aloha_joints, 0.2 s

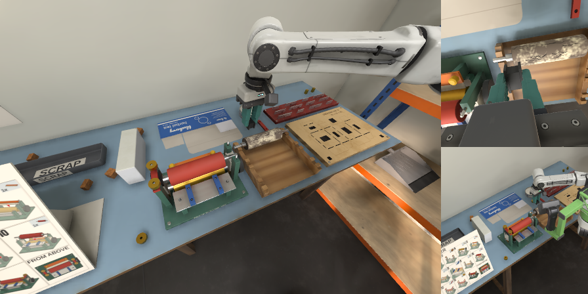R joints 60 95 -91 115 94 -87 56, 822 -93 158, 1 0 -100, -3 -100 0, 24. Torso joints 362. Base. Head -25 50. Camera 512 162 479, 58 -27 -76, -43 -91 0
[1.048, 1.654, -1.580, 2.005, 1.633, -1.526, 0.984, 0.26, 0.362, 0.000, 0.000, 0.000, -0.439, 0.870]

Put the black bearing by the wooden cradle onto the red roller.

[1.030, 1.680, -1.532, 2.154, 1.683, -1.542, 1.161, 0.00, 0.361, 0.000, 0.000, 0.000, -0.439, 0.870]
